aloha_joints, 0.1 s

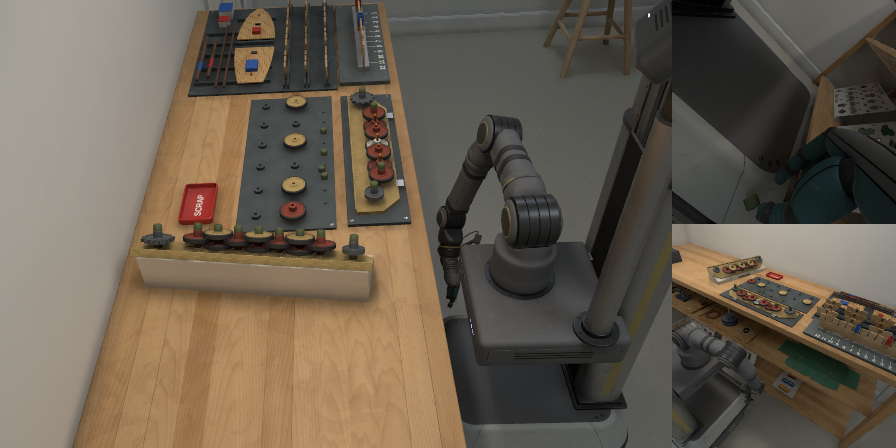R joints 87 77 14 99 -7 41 -157, 157 -204 294, 0 0 -100, 10 100 0, 12, tips 13 22 105, 13 56 105, 5 36 62. Torso joints 232. Base. Camera 427 983 1673, 2 -73 -68, -100 0 -4
[1.526, 1.345, 0.248, 1.728, -0.117, 0.712, -2.749, 0.15, 0.013, 0.022, 0.105, 0.013, 0.056, 0.105, 0.005, 0.036, 0.062, 0.232, 0.000, 0.000, 0.000]

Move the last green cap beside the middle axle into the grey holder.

[1.478, 1.362, 0.262, 1.700, -0.240, 0.757, -2.757, 0.15, 0.013, 0.022, 0.104, 0.013, 0.056, 0.105, 0.005, 0.037, 0.062, 0.233, 0.000, 0.000, 0.000]
